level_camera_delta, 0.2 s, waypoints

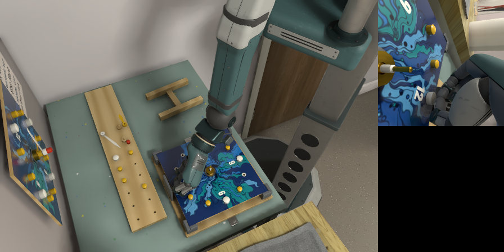R -44 790 389, -61 79 4, -7 0 -100, 0, tips 17 40 106, 19 52 107, 7 43 75. Base. Camera 840, 0 80 60, 100 1 0

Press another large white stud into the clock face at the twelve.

R501512501501500500500t501502498i501496498m500500498 B500500500
